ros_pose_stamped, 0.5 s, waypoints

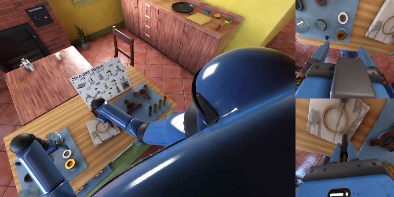R 537 -71 139, 0 0 -100, 50 -87 0, 21. L 502 245 222, 0 0 -100, 0 -100 0, 94. Base. Head -40 56. Camera 85 -44 964, 42 -36 -83, -64 -77 0
right_pose: {position: {x: 0.5368, y: -0.0710, z: 0.1391}, orientation: {x: -0.966, y: -0.259, z: -0.002, w: 0.000}}
right_gripper: {position: 0.0212}
left_pose: {position: {x: 0.5017, y: 0.2449, z: 0.2219}, orientation: {x: 1.000, y: 0.000, z: 0.001, w: 0.001}}
left_gripper: {position: 0.0940}
base: {forward: 0.0000, left: 0.0000, turn_left: 0.000}
head: {pan: -0.696, tilt: 0.984}

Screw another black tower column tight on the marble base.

right_pose: {position: {x: 0.5363, y: -0.0725, z: 0.1403}, orientation: {x: -0.944, y: -0.331, z: -0.002, w: 0.000}}
right_gripper: {position: 0.0322}
left_pose: {position: {x: 0.5014, y: 0.2444, z: 0.2219}, orientation: {x: 1.000, y: 0.000, z: 0.001, w: 0.001}}
base: {forward: 0.0000, left: -0.0001, turn_left: 0.000}
